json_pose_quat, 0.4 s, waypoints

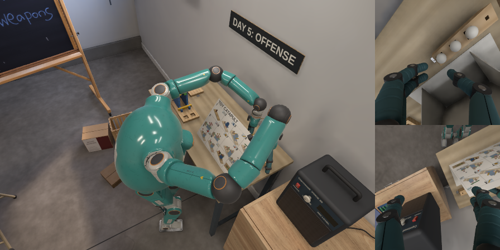R 453 -239 429, 0 0 -100, 0 100 0, 126, tips 0 -75 146, 12 74 147, -12 74 147. L 568 117 132, -1 0 -100, -39 -92 1, 36, tips 0 27 145, 12 -26 146, -12 -26 146. Base. Camera 105 -731 1204, 6 66 -75, 100 -9 -1
{"right": {"position": [0.453, -0.239, 0.429], "rotation": [0.002, 0.000, -1.000, -0.002], "gripper": 0.126, "thumb": [0.000, -0.075, 0.146], "index": [0.012, 0.074, 0.147], "middle": [-0.012, 0.074, 0.147]}, "left": {"position": [0.568, 0.117, 0.132], "rotation": [0.002, 0.980, -0.199, -0.006], "gripper": 0.036, "thumb": [0.000, 0.027, 0.145], "index": [0.012, -0.026, 0.146], "middle": [-0.012, -0.026, 0.146]}, "base": [0.000, 0.000, 0.000]}

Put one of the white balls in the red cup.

{"right": {"rotation": [0.001, 0.000, -1.000, 0.000]}, "left": {"position": [0.572, 0.100, 0.108], "rotation": [0.004, 0.980, -0.199, -0.003], "gripper": 0.037, "thumb": [0.000, 0.028, 0.145]}}
